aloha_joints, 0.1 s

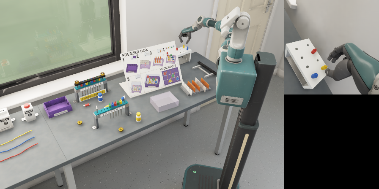R joints 76 96 -93 47 136 -49 -54, 345 -780 158, 8 -2 -100, 97 -22 8, 25, tips 15 27 124, 24 66 125, 6 67 125, -10 40 66, -21 39 59. Torso joints 702. Base. Camera 221 1261 1163, 18 -78 -61, -97 -23 1
[1.321, 1.684, -1.624, 0.817, 2.378, -0.849, -0.947, 0.26, 0.015, 0.027, 0.124, 0.024, 0.066, 0.125, 0.006, 0.067, 0.125, -0.010, 0.040, 0.066, -0.021, 0.039, 0.059, 0.702, 0.000, 0.000, 0.000]

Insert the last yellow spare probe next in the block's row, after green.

[1.307, 1.668, -1.677, 0.801, 2.456, -0.818, -0.993, 0.26, 0.015, 0.026, 0.124, 0.024, 0.066, 0.125, 0.006, 0.067, 0.125, -0.010, 0.040, 0.065, -0.021, 0.039, 0.059, 0.702, 0.000, 0.000, 0.000]
